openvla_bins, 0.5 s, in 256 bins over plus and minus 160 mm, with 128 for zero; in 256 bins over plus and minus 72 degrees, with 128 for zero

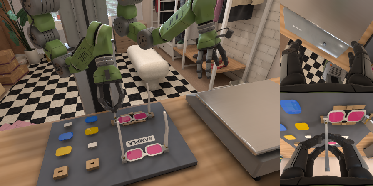R -93 54 590, 16 98 12, 97 -18 18, 0, tips 19 -7 145, 18 8 146, -18 4 145, -18 -5 145. L 298 -98 678, 30 91 30, -72 42 -56, 126, tips 18 74 147, 18 -74 147, -18 -74 147, -18 74 147. Base. Camera 469, -4 -84 -55

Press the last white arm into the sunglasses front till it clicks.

127 131 131 128 127 128 0 128 128 128 128 128 128 128 128 128 128 128 128 128 128 128 128 128 128 255 128 128 128 128 128 128 128 128 128 128 128 128 128 128 128
